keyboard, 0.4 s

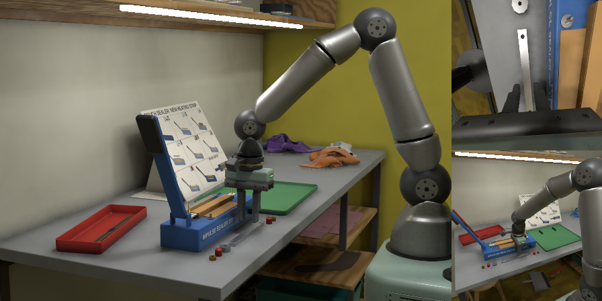R 58 406 1442, 0 100 0, -91 0 41, 24. Camera 452, 0 17 99, 100 -1 0

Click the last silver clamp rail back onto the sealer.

> f19
